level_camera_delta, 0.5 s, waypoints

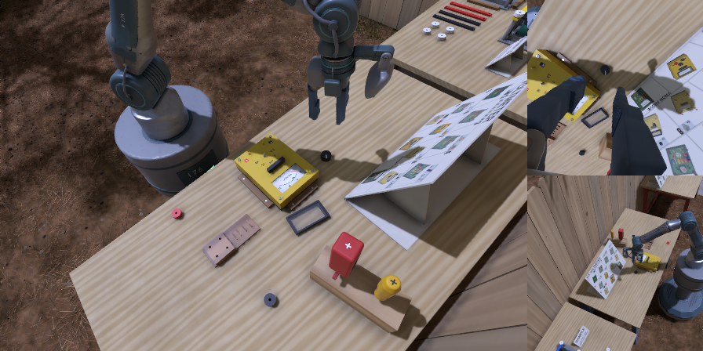R 114 515 488, 8 100 -4, 92 -9 -38, 46. Base. Camera 697, -11 84 54, 99 13 0

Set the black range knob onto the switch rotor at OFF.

R501668503500503500500 B500500500
